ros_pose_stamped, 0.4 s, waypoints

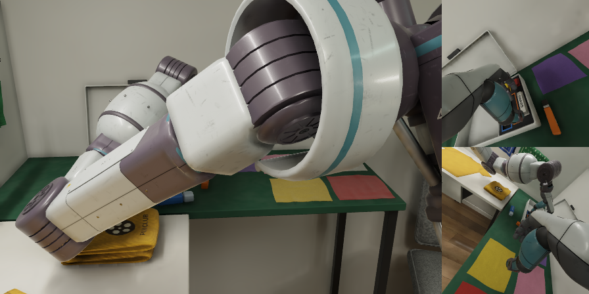R 521 -157 165, 0 0 -100, 38 93 0, 57, tips 21 19 153, 30 96 154, 6 96 155. L 736 94 99, 0 1 -100, -96 29 0, 49, tips 21 -22 153, 30 -106 155, 6 -78 155. Base. Camera -345 500 519, 84 -41 -35, -44 -90 -1
right_pose: {position: {x: 0.5207, y: -0.1571, z: 0.1651}, orientation: {x: -0.193, y: -0.981, z: -0.001, w: 0.001}}
right_gripper: {position: 0.0566}
right_thumb: {thumb_x: 0.0213, thumb_y: 0.0192, thumb_z: 0.1531}
right_index: {index_x: 0.0297, index_y: 0.0960, index_z: 0.1544}
right_middle: {middle_x: 0.0059, middle_y: 0.0965, middle_z: 0.1545}
left_pose: {position: {x: 0.7364, y: 0.0937, z: 0.0990}, orientation: {x: -0.596, y: 0.803, z: 0.005, w: 0.005}}
left_gripper: {position: 0.0492}
left_thumb: {thumb_x: 0.0211, thumb_y: -0.0224, thumb_z: 0.1530}
left_index: {index_x: 0.0300, index_y: -0.1061, index_z: 0.1547}
left_middle: {middle_x: 0.0055, middle_y: -0.0779, middle_z: 0.1545}
base: {forward: 0.0000, left: 0.0000, turn_left: 0.000}

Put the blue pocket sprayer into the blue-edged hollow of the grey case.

right_pose: {position: {x: 0.5202, y: -0.1568, z: 0.1655}, orientation: {x: -0.193, y: -0.981, z: -0.001, w: 0.000}}
right_gripper: {position: 0.0565}
right_thumb: {thumb_x: 0.0214, thumb_y: 0.0195, thumb_z: 0.1531}
right_index: {index_x: 0.0297, index_y: 0.0962, index_z: 0.1538}
right_middle: {middle_x: 0.0059, middle_y: 0.0959, middle_z: 0.1545}
left_pose: {position: {x: 0.6953, y: 0.1185, z: 0.1042}, orientation: {x: -0.606, y: 0.796, z: -0.011, w: -0.007}}
left_gripper: {position: 0.0423}
left_thumb: {thumb_x: 0.0210, thumb_y: -0.0263, thumb_z: 0.1530}
left_index: {index_x: 0.0300, index_y: -0.0892, index_z: 0.1548}
left_middle: {middle_x: 0.0053, middle_y: -0.0892, middle_z: 0.1541}
base: {forward: -0.0002, left: -0.0001, turn_left: 0.000}
